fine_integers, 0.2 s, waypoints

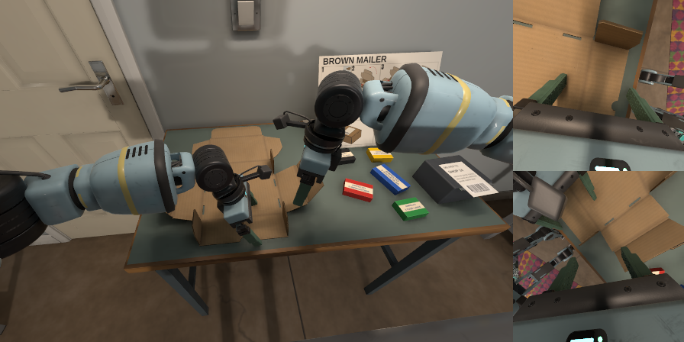R 475 -144 132, -3 13 -99, 91 -41 -8, 79. L 464 -33 20, -5 -38 -92, -100 2 5, 110. Base. Head -6 47. Camera 186 -8 504, 68 -7 -73, -11 -99 0
47527,-14394,13218,-25350,-16360,-688,7912,46398,-3318,2040,19739,-19950,3404,10953,0,0,0,-1082,8197

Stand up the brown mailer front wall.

46210,-12408,10522,-23021,-20126,-869,8816,46265,-3309,1466,19680,-19856,3113,11000,-1,14,4,-1075,8197
